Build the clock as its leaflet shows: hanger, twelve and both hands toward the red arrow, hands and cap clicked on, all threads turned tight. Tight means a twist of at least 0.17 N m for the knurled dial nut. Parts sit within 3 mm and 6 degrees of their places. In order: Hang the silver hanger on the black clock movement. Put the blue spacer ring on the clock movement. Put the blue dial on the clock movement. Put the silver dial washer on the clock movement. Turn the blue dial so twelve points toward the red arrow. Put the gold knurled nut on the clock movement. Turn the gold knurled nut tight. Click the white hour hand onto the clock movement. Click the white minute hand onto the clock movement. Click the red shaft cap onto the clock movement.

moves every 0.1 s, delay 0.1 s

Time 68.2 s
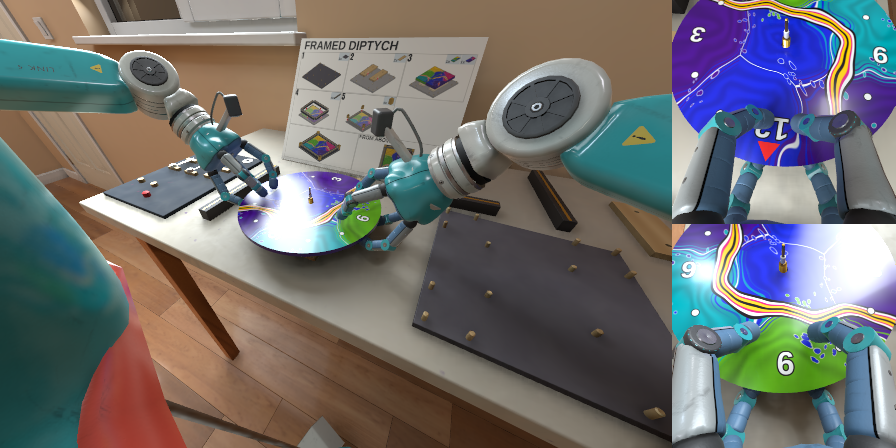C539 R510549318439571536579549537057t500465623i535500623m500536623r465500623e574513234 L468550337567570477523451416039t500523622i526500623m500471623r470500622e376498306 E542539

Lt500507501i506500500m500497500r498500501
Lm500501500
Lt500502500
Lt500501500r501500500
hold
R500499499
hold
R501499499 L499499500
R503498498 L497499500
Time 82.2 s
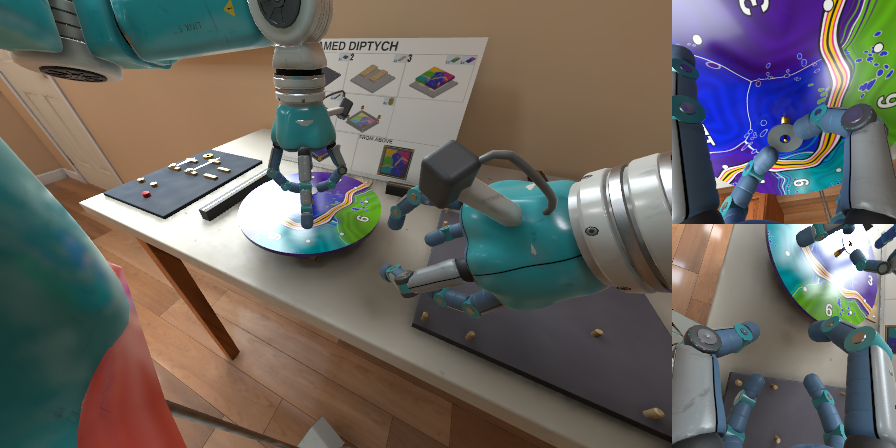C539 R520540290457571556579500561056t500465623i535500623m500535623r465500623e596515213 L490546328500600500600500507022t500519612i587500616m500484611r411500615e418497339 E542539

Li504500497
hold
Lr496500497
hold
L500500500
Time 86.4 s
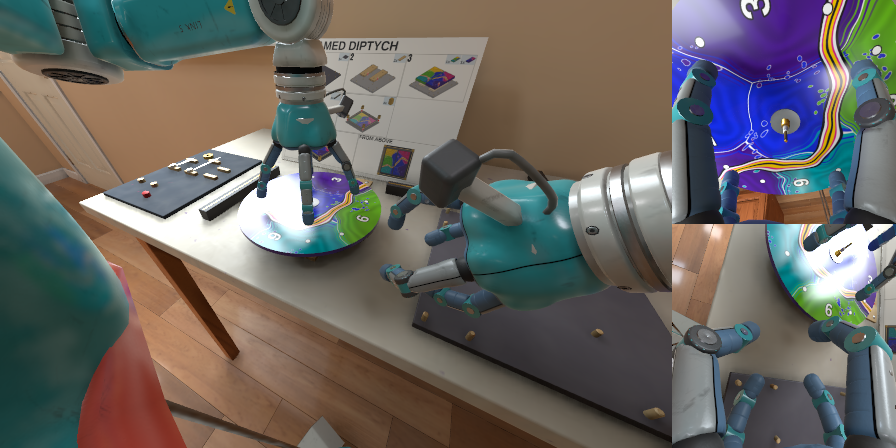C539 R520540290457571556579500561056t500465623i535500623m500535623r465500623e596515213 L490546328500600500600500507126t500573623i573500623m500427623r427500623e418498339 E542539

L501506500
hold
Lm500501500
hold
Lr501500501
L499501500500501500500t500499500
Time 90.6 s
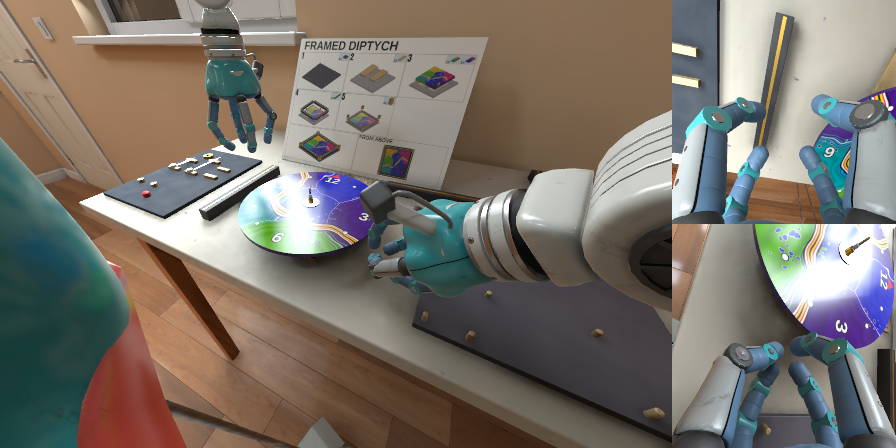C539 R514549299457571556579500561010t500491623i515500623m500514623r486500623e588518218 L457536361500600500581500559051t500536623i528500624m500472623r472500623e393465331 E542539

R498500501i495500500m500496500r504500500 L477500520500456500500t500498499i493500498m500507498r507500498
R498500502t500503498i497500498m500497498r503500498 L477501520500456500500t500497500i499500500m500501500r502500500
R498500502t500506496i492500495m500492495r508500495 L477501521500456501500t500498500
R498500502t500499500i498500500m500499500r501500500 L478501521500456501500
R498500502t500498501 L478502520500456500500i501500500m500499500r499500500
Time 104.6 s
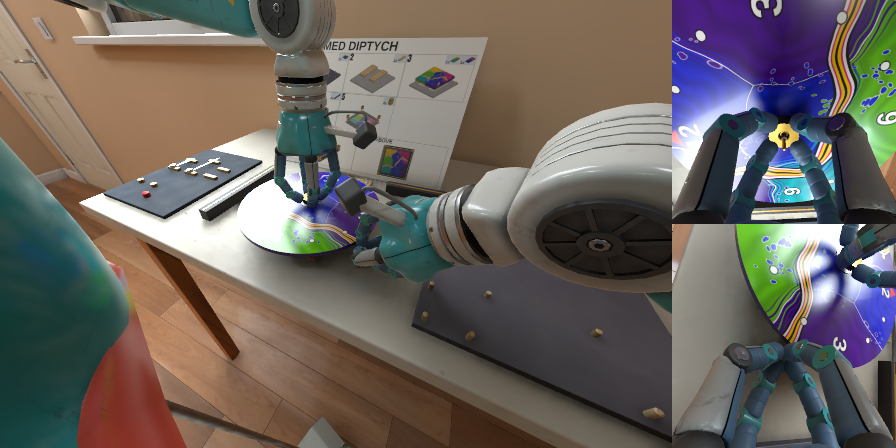C539 R510551304457571556579500561005t500491623i508500623m500509623r491500623e584518223 L490547328500600500514500401019t500516623i516500622m500483622r483500622e421478345 E542539

L499499500500558500500
L499499500499558500500
R498499501 L499499500499558500500
L499499500500559499500e501492501
L499500500500557499500t500492496i488500494m500512494r511500495
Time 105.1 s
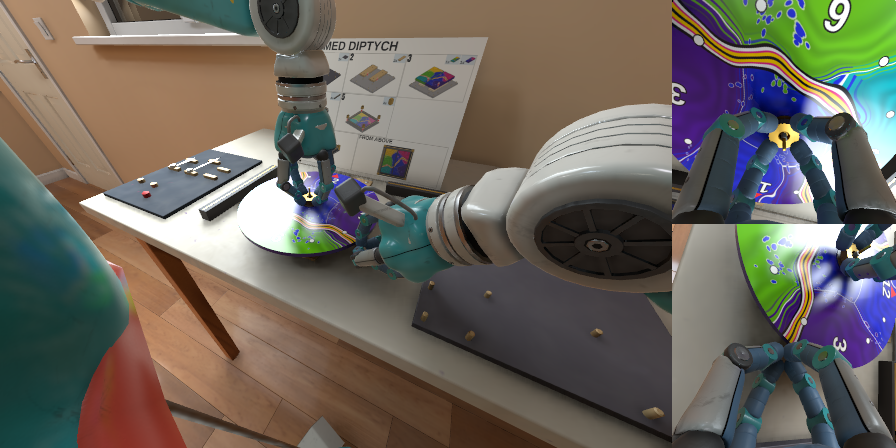C539 R510551304457571556579500561005t500491623i508500623m500509623r491500623e584518223 L490547328500600500418500442019t500516623i516500622m500483622r483500622e421476345 E542539

R499498500 L499499500500547500500t500497499i496500499m500504499r504500499
L499499500500535500500t500501500i501500500m500499500r499500500
R499499501 L499500500500520500500t500502500i502500500m500498500r498500500
Lt500503500i503500500m500497500r497500500
Lt500504500i504500500m500497500r496500500
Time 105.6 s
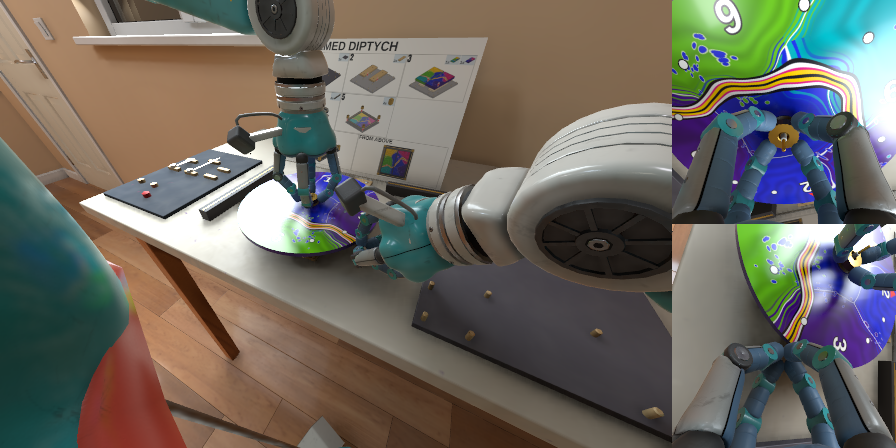C539 R510551304457571556579500561005t500491623i508500623m500509623r491500623e584518223 L490547328500600500400500504024t500518623i518500623m500481623r481500622e422474346 E542539

L500499499
Lt500503500r499500500
L500499500500492500500i502500500m500498500r499500500
L500499500500479500500
L499500500500464500500t500501500
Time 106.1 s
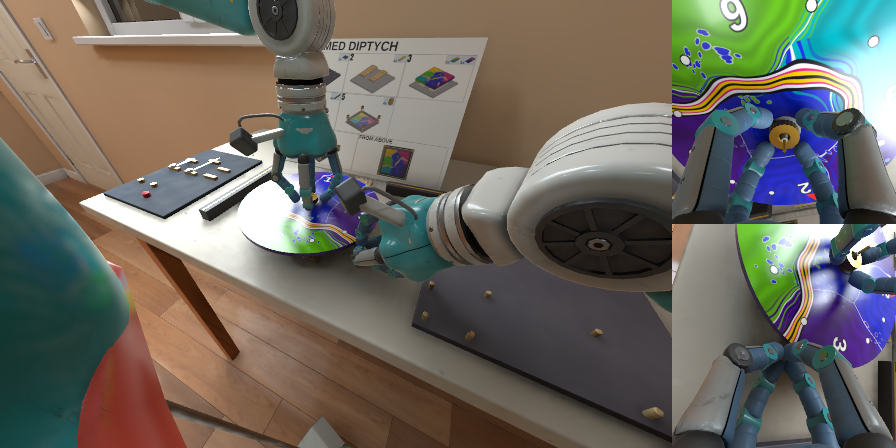C539 R510551304457571556579500561005t500491623i508500623m500509623r491500623e584518223 L490547328500600500400500495031t500522623i522500623m500478623r478500623e422474346 E542539

L499500500500451500500i501500500r499500500
L499500500500444500500
Ri508500502 L499500500501442500500
L499500499501442500500e500505499
L499499499500442500500
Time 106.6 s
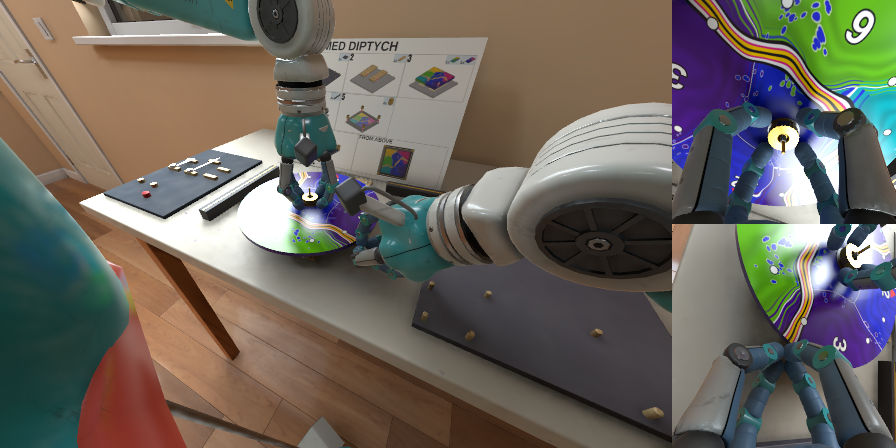C539 R510551304457571556579500561005t500491623i509500623m500509623r491500623e584518223 L490548328500600500447500415032t500523623i523500623m500477623r477500623e421477345 E542539

L500499500500442500500
Ri507500503 L500499500500442500500
L499499500500443500500
Ri507500504 L499499500500443500500e501504499
L500499500501442501500
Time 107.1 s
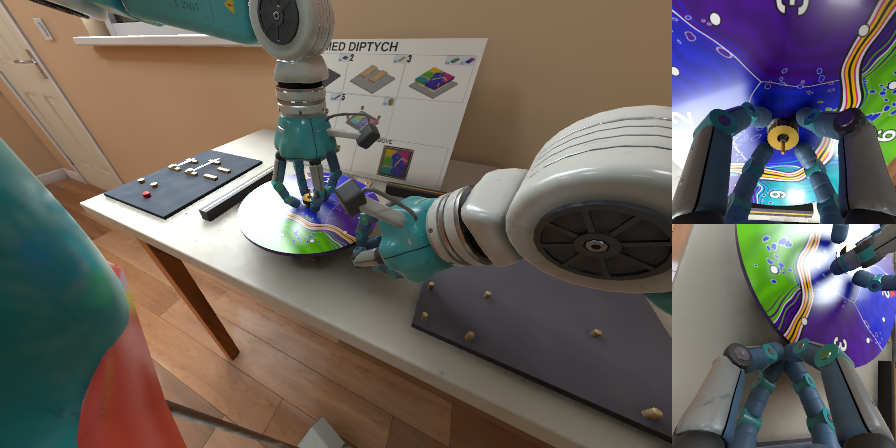C539 R510552304457571556579500561005t500491623i509500622m500509623r491500623e584518223 L490548328500600500551500414032t500523623i523500623m500477623r477500623e420480344 E542539

L499499499500442501500
L499499499500442500500
L499499500501442500500
L499499500501442500500
L499499500500442500500
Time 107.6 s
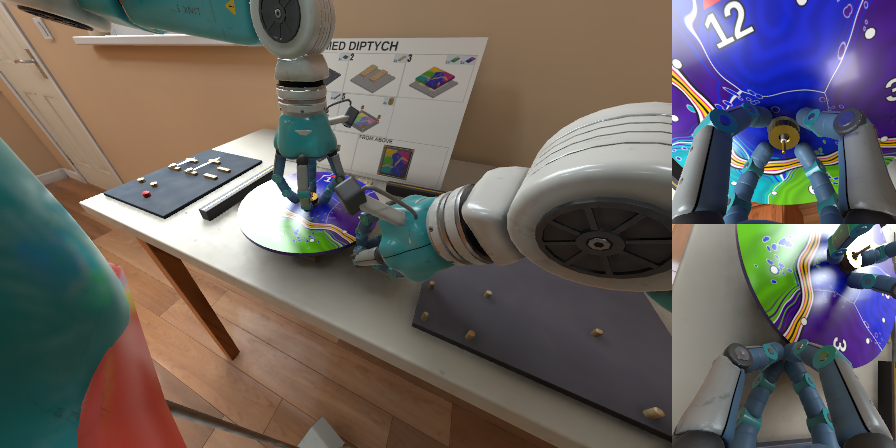C539 R510551304457571556579500561005t500491623i508500623m500509623r491500623e584518223 L490548328500600500600500506032t500523623i523500623m500477623r477500623e420483344 E542539

L500499499500442500500
L500499499500442501500e500505499
L499499500500442501500
L499499500501442500500
L499499500501443500500
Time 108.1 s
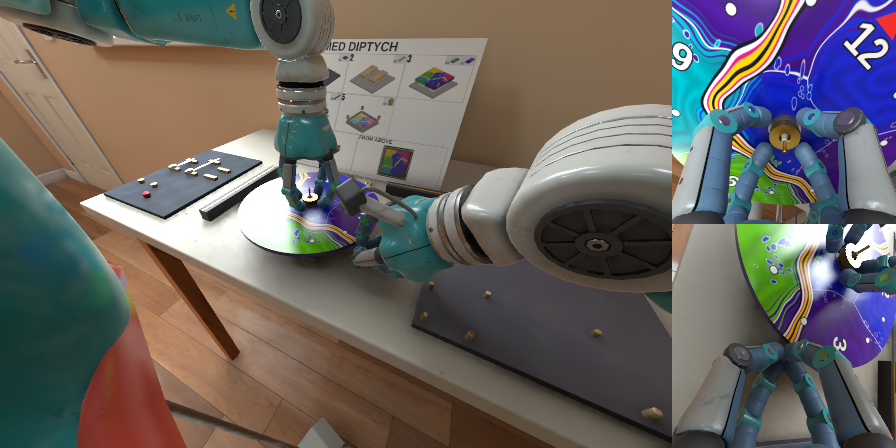C539 R510552304457571556579500561005t500491623i509500623m500509623r491500623e584518223 L490548328500600499540501592032t500523623i523500623m500477623r477500623e419487343 E542539

L499499500500443500500
L500499500500442500500
L499499500500442501500t500499500m500501500
L499499499500449501500t500495500i496500500m500505500r504500500
L500499499500460500500
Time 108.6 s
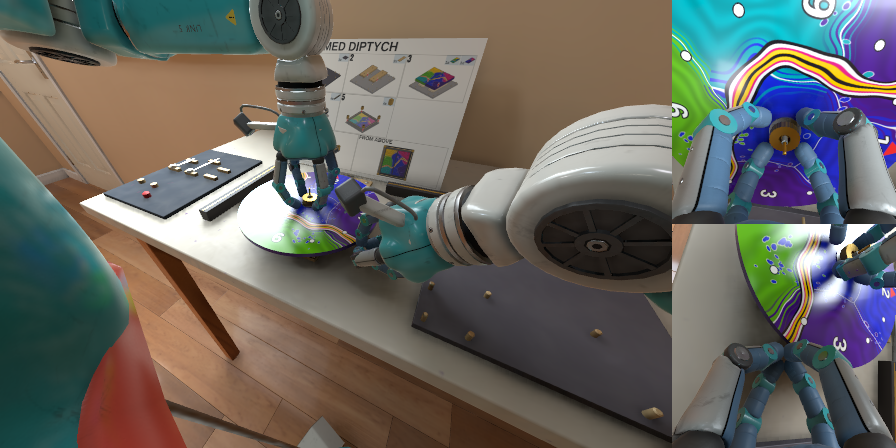C539 R510552304457571556579500561005t500491623i508500623m500509623r491500623e584518223 L490548328500600500432500573030t500522623i523500623m500478623r478500623e418493341 E542539

Ri508500503 L500499500500483500500t500495500i496500500m500505500
L499499500500511500500t500495500i495500500m500505500r504500500
L499499500500534500500t500499500m500505500r504500500e501490504
L499499500500550500500t500501500i495500500m500500499r502500500
L499500499500557500500i495500500m500500499r499500500
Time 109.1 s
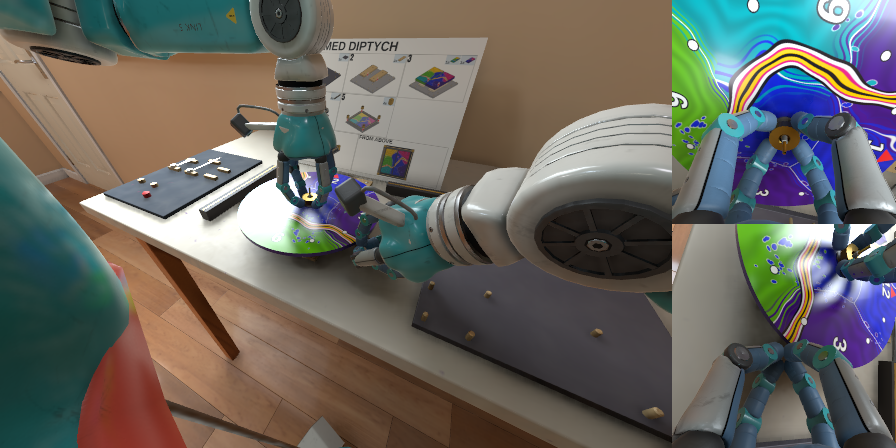C539 R510551304457571556579500561005t500491623i509500623m500509623r491500623e584518223 L490548328500600500446500584022t500518624i517500623m500482624r482500623e418492341 E542539

L499500499500558499500t500495498i495500498m500507497r505500498
L500500500499559499500t500490496i489500494m500513495r512500495
L500500500499559500500t500486494i485500491m500518492r518500491
L500499500500559500500t500491496i490500494m500512494r512500494
L500499499500559499500t500490496i488500494m500514494r513500494
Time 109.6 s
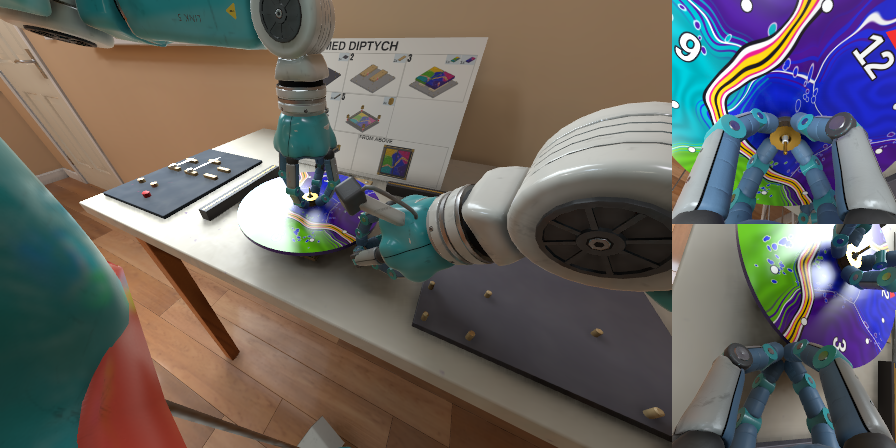C539 R510551304457571556579500561005t500491623i508500623m500509623r491500623e584518223 L490548328499600500551500586019t500517623i515500623m500484623r482500623e419487343 E542539

L500499499499558499500t500489495i487500493m500515492r514500493
L500499499499558500500i485500493m500516492r515500493
L500499499500559500500t500488494i485500492m500517491r516500492
Ri509500504 L500499499500559500500e502490503
L499499498499559500500
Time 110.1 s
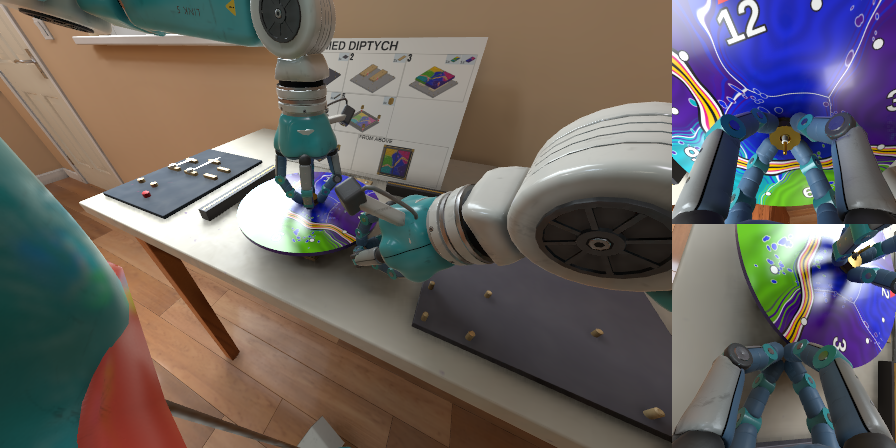C539 R510551304457571556579500561005t500491623i508500623m500509623r491500623e584518223 L490548329500600501600500493019t500516623i515500623m500484623r483500623e420484344 E542539

L499499498499559500500
L499499499499559500500
L499499499499559500500
L499499499500559500500
L499500499500559500500
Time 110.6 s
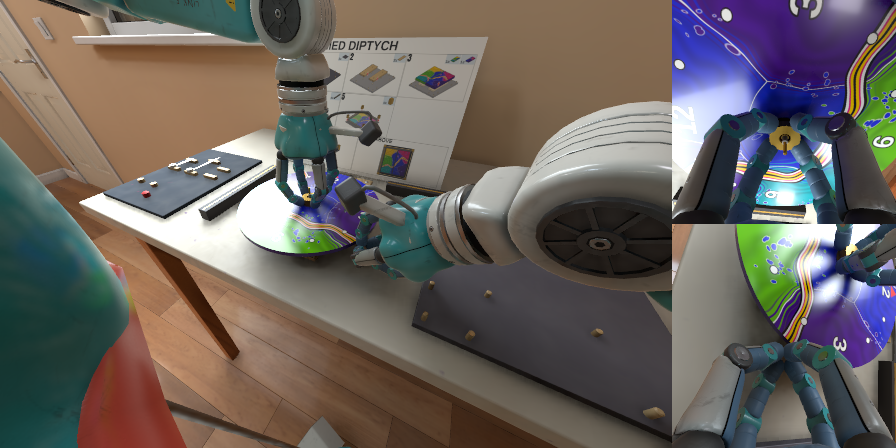C539 R510551304457571556579500561005t500491623i509500623m500509623r491500623e584518223 L490548329500600500538500408019t500516623i516500623m500484623r483500623e421480345 E542539

L498500499499559500500
L498500499499558500500
Ri509500503 L498500499500558500500e503493501
L498500499500559500500
L498500500500559500500
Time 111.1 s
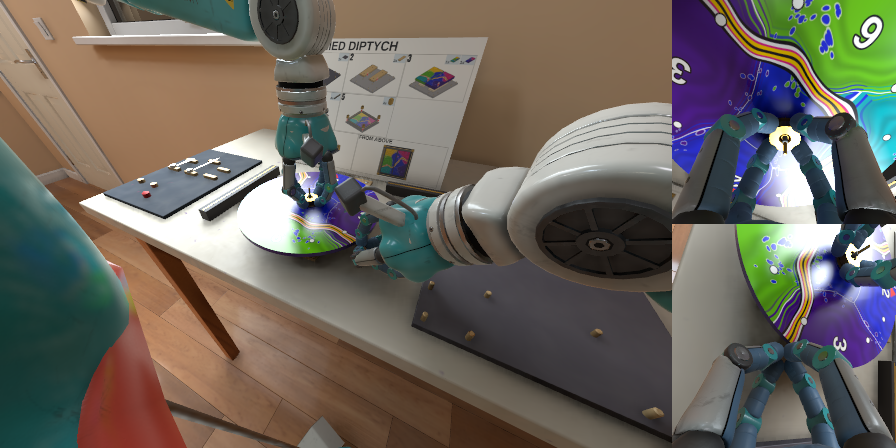C539 R510551304457571556579500561005t500491623i509500623m500509623r491500623e584518223 L490548328500600501434501425019t500516623i515500622m500484623r483500623e421477345 E542539

L498500500499559500500t500489495i486500493r515500493
L498500500499552500500t500495498i493500497m500508497r507500497
L499500500500541500500t500501500i501500500m500500501r500500499
L499500500500526500500t500502500i502500500m500498500r498500500
L499500500500511500500t500503500i503500500m500497500r497500500
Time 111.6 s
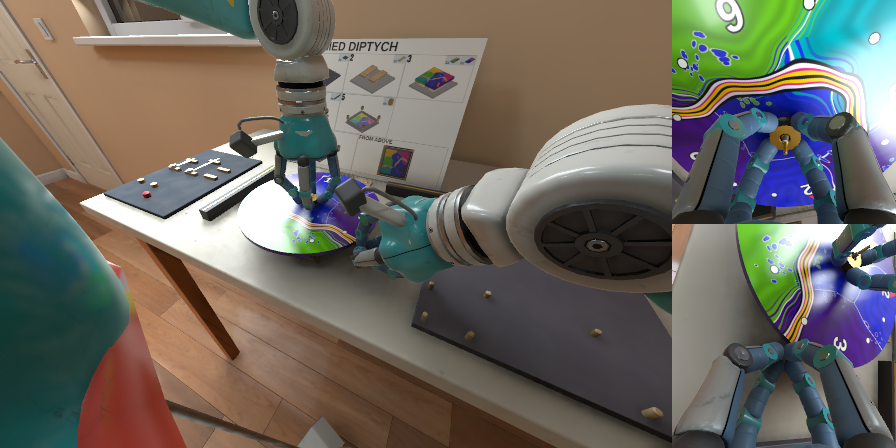C539 R510552304457571556579500561005t500491623i509500623m500509623r491500623e584518223 L490548328500600500400500507021t500518623i517500623m500484623r481500623e422474346 E542539

Lt500503500i503500500m500496500r497500500
Lt500505500i505500500m500494500r496500500
Lt500505500m500494500r495500500
L499500500500497500500t500505500i504500500m500494500r495500500
L499499500500486500500m500495501r495500501
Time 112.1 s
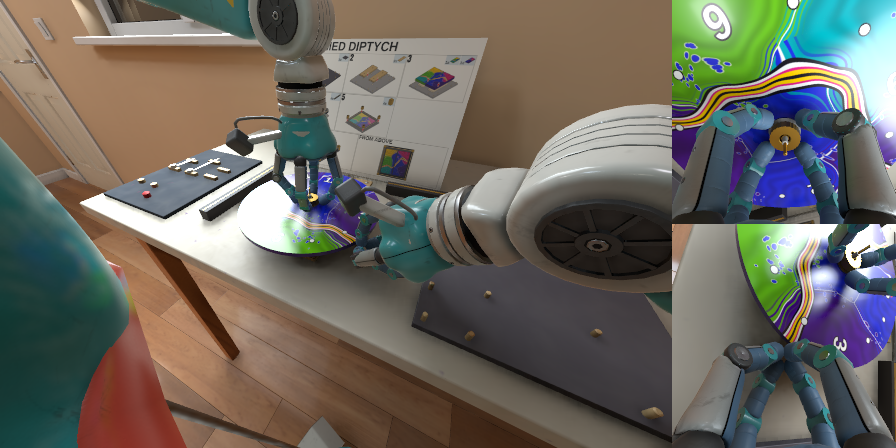C539 R510552304457571556579500561005t500491623i509500623m500509623r491500623e584518223 L490548328500600500401500512031t500522623i521500623m500478622r477500622e422474346 E542539

L499498500500472500500t500503501i503500501m500496501
Ri508500504 L500498501501458500500t500500501m500498501r499500501
L499498500501447500500t500496499i494500498m500506498r506500498e499501500
L499498500500442500500t500491496i487500495m500513495r513500495
L500498500500441500500t500488495i483500493m500518493r518500493
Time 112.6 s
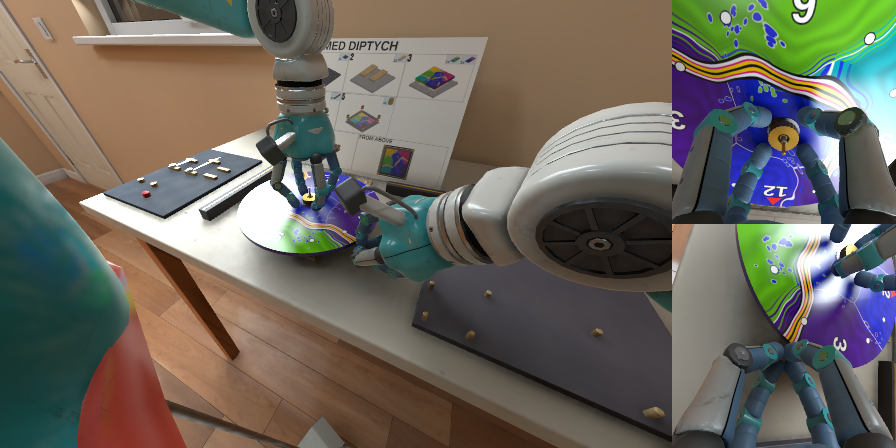C539 R510551304457571556579500561005t500491623i509500623m500509623r491500623e584518223 L490547328500600500417501444032t500523623i521500622m500477622r477500622e422475345 E542539

L500499500500441500500t500502501i504500502m500497502r498500502
L499499500500441500500i508500503m500494503r494500503
L499499500500441500500t500507503i509500503m500493503r493500503
R499499500 L499499500500442500500t500503501i505500501m500496501r496500501
Ri509500503 L499499500500442501500i501500500m500499500r499500500
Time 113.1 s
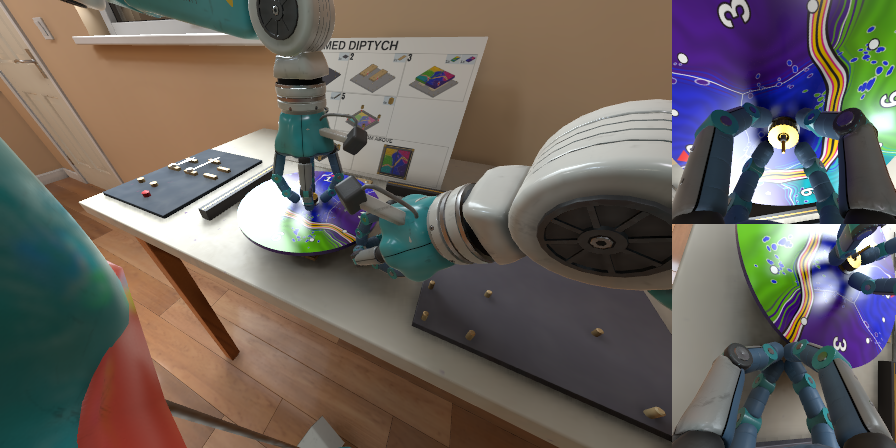C539 R510551304457571556579500561005t500491623i508500624m500509623r491500623e584518223 L490547328500600500514500401033t500523623i523500624m500477624r477500623e421478345 E542539

L500498500501441501500
R498499501 L500499499501441500500e500505499
L499499499501442500500
R499499500i508500503 L499499500500441500500
L499499500500441500500
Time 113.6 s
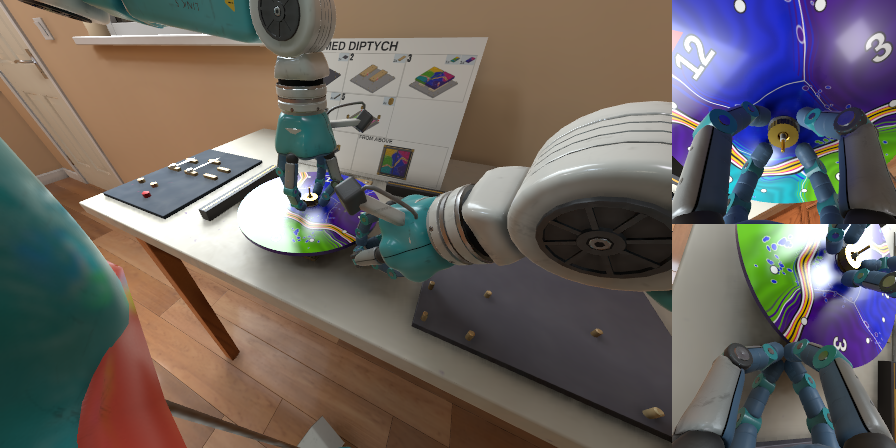C539 R510551304457571556579500561005t500491623i509500623m500509623r491500623e584518223 L490547328500600500595501468034t500524623i524500623m500476623r476500623e420481344 E542539

L499499500500441500500
R498499501 L499499499501441500500
L500499499501442500500e500505499
R499499500 L500499499500442500500
L499499500500441501500
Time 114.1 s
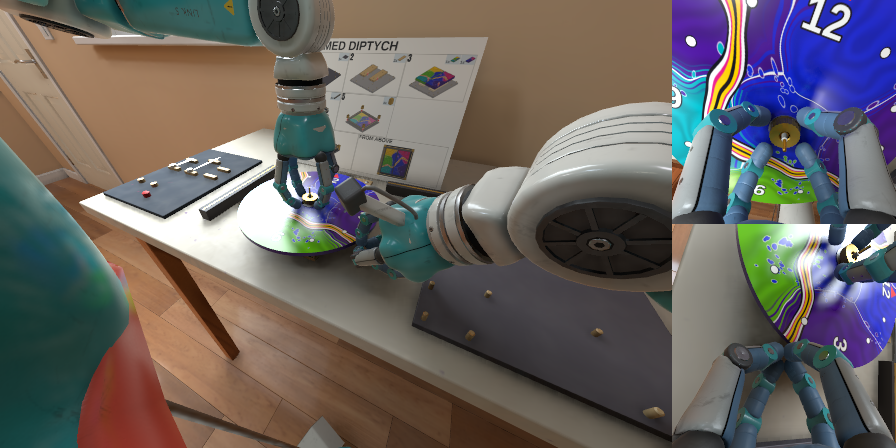C539 R510551304457571556579500561005t500491623i509500623m500509623r491500623e584518223 L490547328500600500571500571034t500524623i524500623m500476623r476500623e419485343 E542539

L499499500500441501500
R498499501 L500498500501441500500
Ri507500503 L499499500501441500500
R499499500 L499499500500442500500
L499499500500444500500t500496500i495500500m500505500r504500500
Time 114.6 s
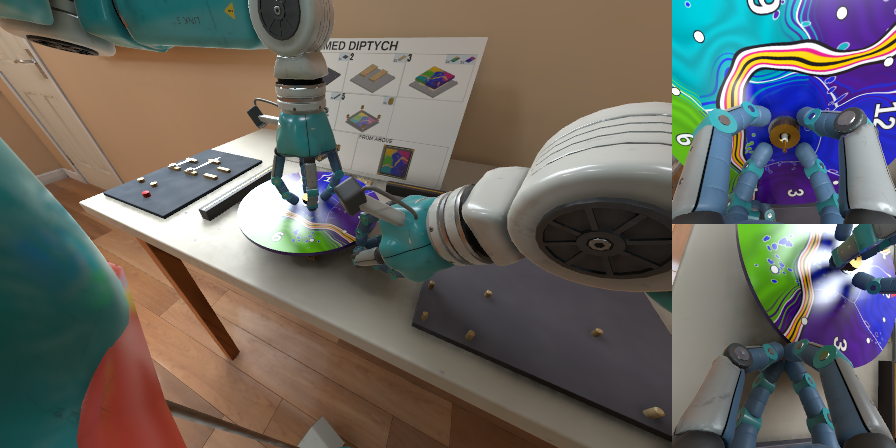C539 R510551304457571556579500561005t500491623i509500623m500509623r491500623e584518223 L490547328500600500468500595034t500524623i524500623m500476623r476500623e418490342 E542539

L500499500500452500500t500495500i494500500r505500500e500505498
R498499501 L500499499500466500500t500495500m500506500r505500500
L499499499500494500500t500495500i494500500m500506500r505500500
R499499500 L499499499500521500500t500495500i494500500m500506500r505500500
Ri507500503 L499499500500542500500t500495500i494500500m500504500r501500500
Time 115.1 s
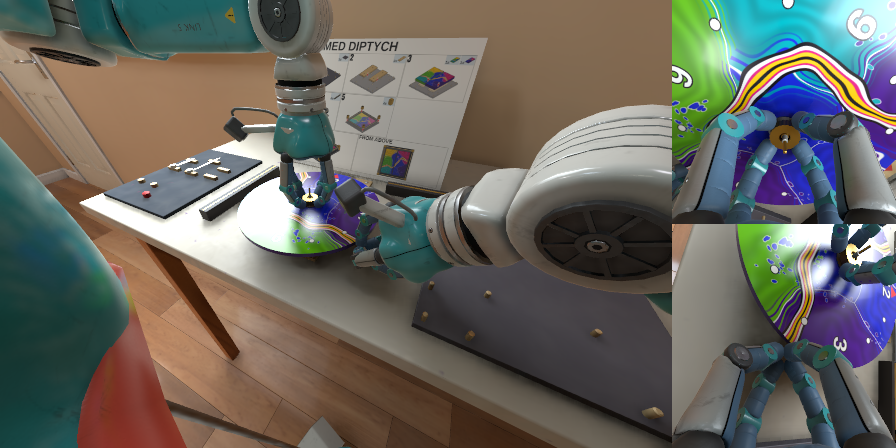C539 R510552304457571556579500561005t500491623i509500623m500509623r491500623e584518223 L490548328500600500425500567022t500518623i517500624m500482624r481500624e418492341 E542539

L499499500500554500500t500498499i497500498m500504498r503500498
R498499501 L500499499500558500500t500494497i491500495m500510495r509500496
L500499499499558500500t500490495i486500492m500516492r516500493
R499498500i507500502 L500499500499558500500t500491495i487500493m500513493r513500494
L500499499500559499500t500490495i486500493m500514493r514500494
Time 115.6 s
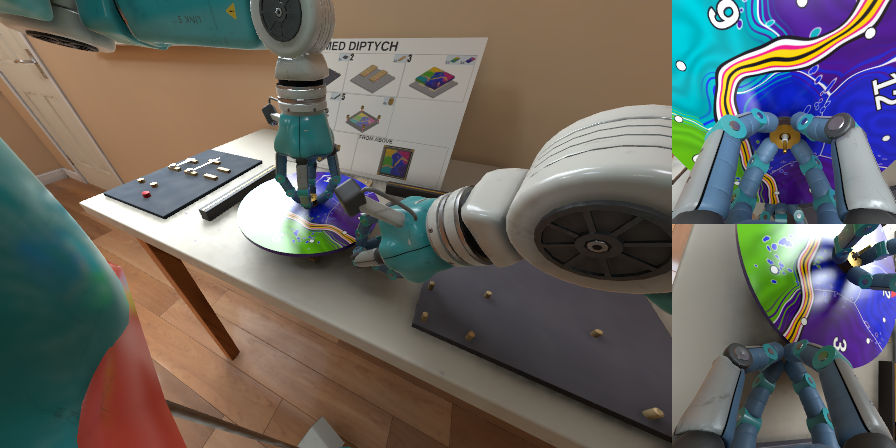C539 R510552304457571556579500561005t500491623i508500623m500509623r491500623e584518223 L490548328499600500517500599020t500517624i516500623m500484623r483500623e419489342 E542539

L499499499500559499500r513500494
R499499501 L499499499499559500500t500490495m500515493r514500494
L500499499499559500500t500489494i484500492m500516492r515500492e502490503
L499499499499559499500t500488494i483500491m500517491r516500492
Ri506500503 L499499499500558499500
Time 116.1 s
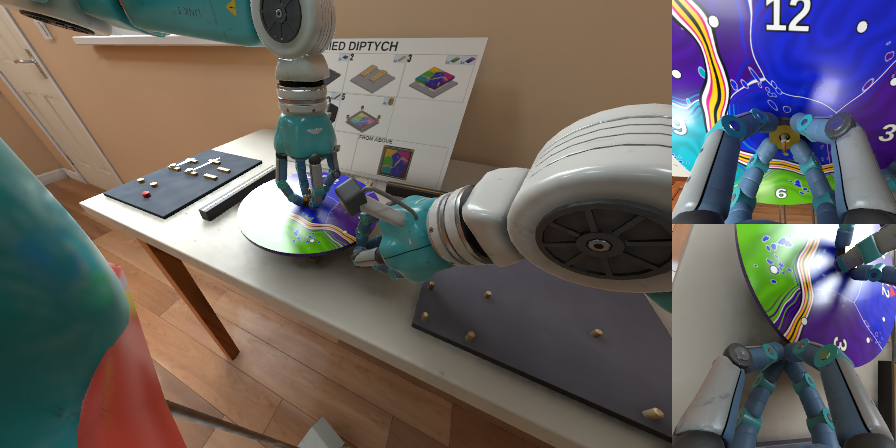C539 R510552304457571556579500561005t500491623i509500623m500509623r491500623e584518223 L490548328500600500596500528019t500516623i516500623m500484623r483500623e420484343 E542539

L499499499500559500500
L499499499500559500500
L499499499499559500500
R498499500i506500503 L499498499499559500500
L499499499500558500500
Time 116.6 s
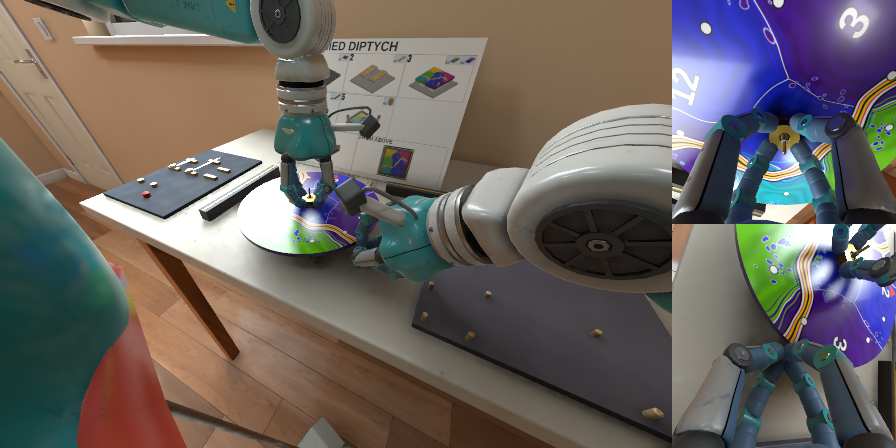C539 R510552304457571556579500561005t500491623i509500623m500509623r491500623e584518223 L490548328500600500568500427019t500516623i516500623m500484623r483500623e420481344 E542539

L499499499500558499500
L499499499499559499500e500490502
Ri507500503 L499499499499559500500
L499499499500559500500
L499499500500559500500
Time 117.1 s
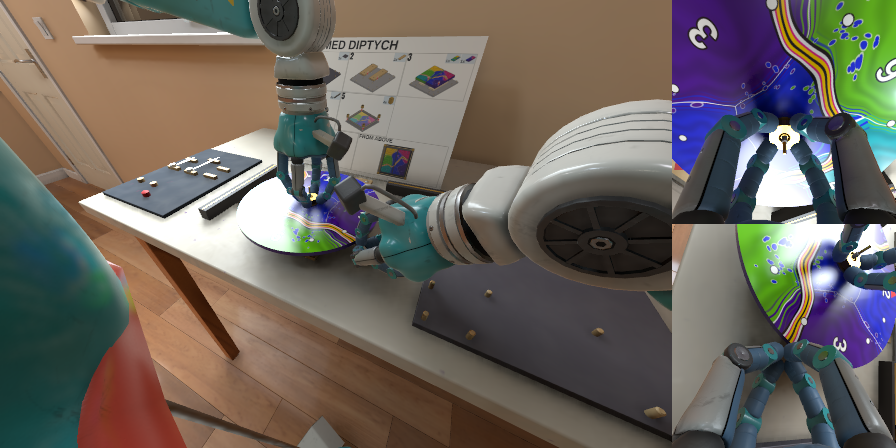C539 R510551304457571556579500561005t500491623i508500623m500509623r491500623e584518223 L490547328500600500465500406019t500516623i516500623m500484623r483500623e421476345 E542539

L499499500500559500500
L499499500500559500500
L499499500500557500500t500491496i487500494m500513494r512500495
L499499500499547500500t500497498i495500498m500505498r504500498
L499499500499535500500t500501500i501500500m500499500r499500500
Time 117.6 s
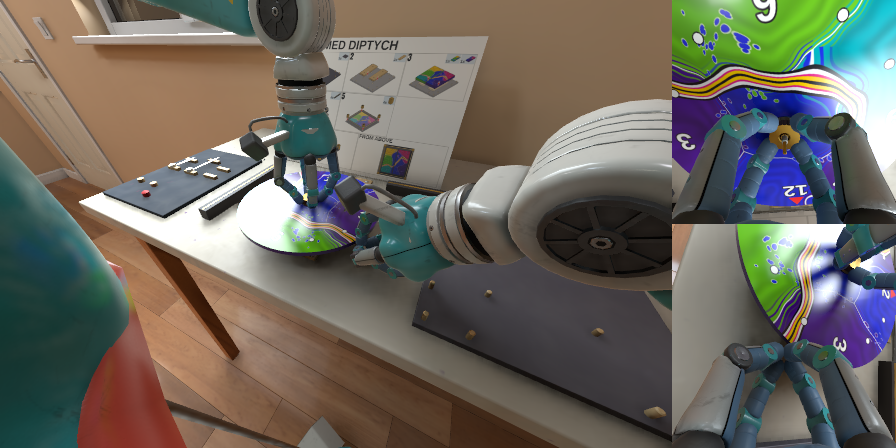C539 R510551304457571556579500561005t500491623i509500623m500509623r491500623e584518223 L490548328500600500401500487019t500516623i516500623m500484623r483500623e422474346 E542539

L499499500500520500500t500502500i502500500m500498500r498500500
Lt500503500i503500500m500497500r497500500
Lt500504500i504500500m500496500r496500500
Lt500504500i506500500m500494500r496500500
Lt500503500i504500500m500494500
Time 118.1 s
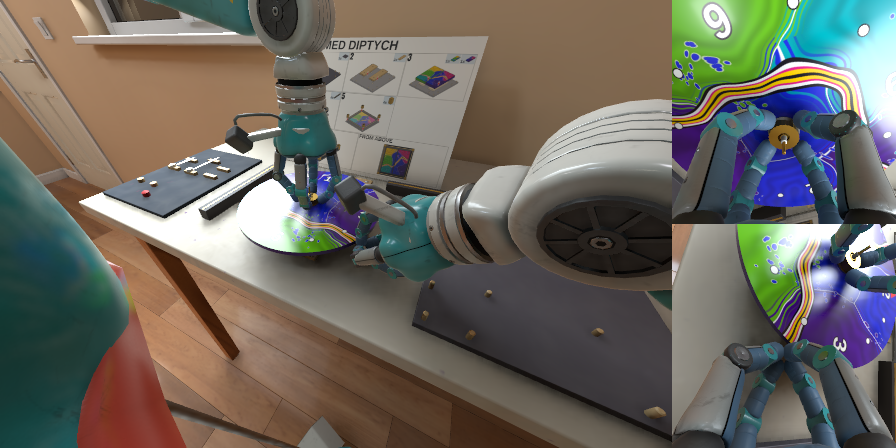C539 R510551304457571556579500561005t500491623i508500623m500509623r491500623e584518223 L490547328500600500401500511027t500521623i520500623m500480623r479500623e422474346 E542539

L500499500500492500500m500495500
L500498500500478500500m500498500
L499498500500463500500m500501500e498499500
L499498499501451500500m500501500
L499498499501444500500m500501500
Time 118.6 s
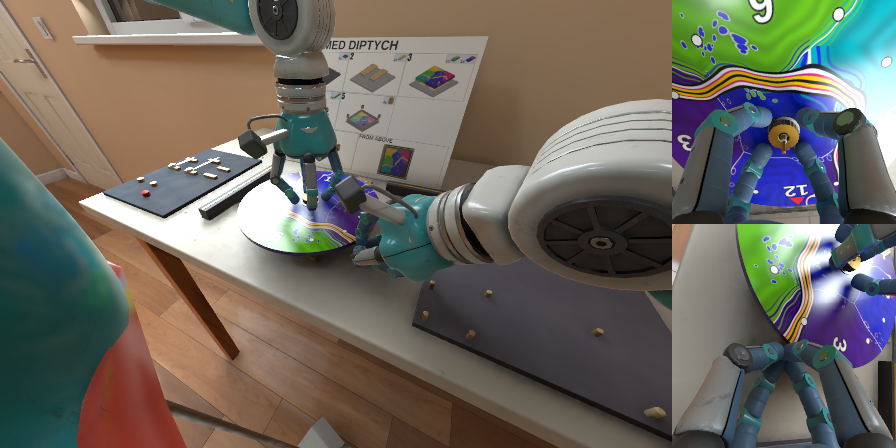C539 R510551304457571556579500561005t500491623i508500623m500509623r491500623e584518223 L490547328500600500404500471033t500523623i523500623m500476623r477500623e422474346 E542539

L500499500500442500500
L500499500500441500500
L499499500500441500500
L499499500500441500500
L499499500501441500500
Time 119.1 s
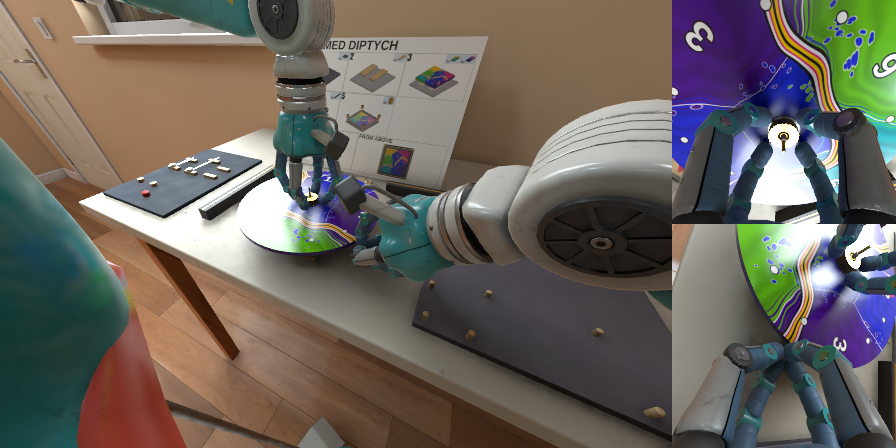C539 R510551304457571556579500561005t500491623i509500623m500509623r491500623e584518223 L490547328500600500483500401033t500523623i523500623m500476623r477500623e421477345 E542539

L499499499501442500500
L499499499500442500500e500503499
Ri508500503 L499499500500441500500
L500498500500441500500
L500499499500442500500
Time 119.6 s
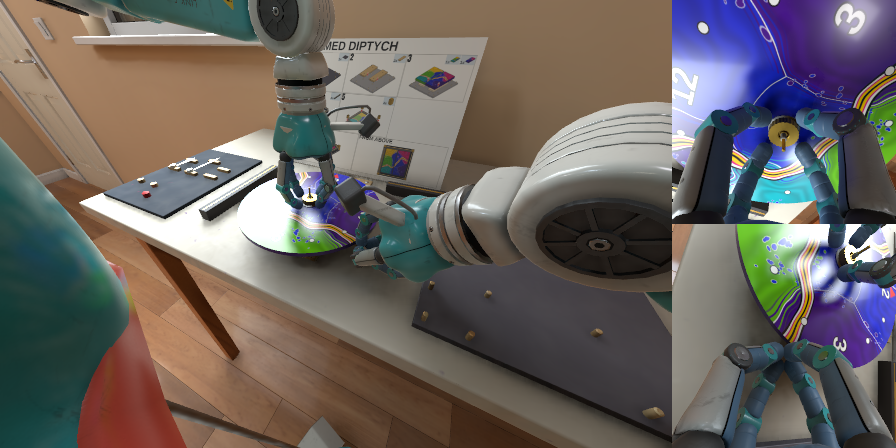C539 R510551304457571556579500561005t500491623i509500623m500509623r491500623e584518223 L490547328500600500581500441033t500523623i523500623m500476623r477500623e420480345 E542539

L499499500500442501500
L499499500501441501500
L499499500501441500500
L499499499500441500500
L500499499500442500500
